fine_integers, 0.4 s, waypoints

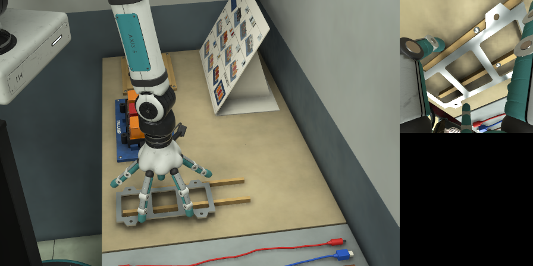R 456 -20 34, 0 1 -100, 36 -93 -1, 147, tips 0 -64 146, 112 -36 130, 53 73 147, -53 73 147, -112 -36 130. Base. Camera 802 -985 901, -21 80 -57, 97 23 -3
45598,-2012,3414,-30820,-5774,5,14661,0,-6366,14584,11189,-3618,13014,5278,7273,14663,-5328,7303,14687,-11203,-3638,12996,0,0,0

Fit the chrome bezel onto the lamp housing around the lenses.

45410,-1235,1814,-30808,-5792,-36,14566,0,-6199,14583,11385,-3698,12802,5256,7217,14706,-5325,7293,14695,-11369,-3696,12820,-9,29,1
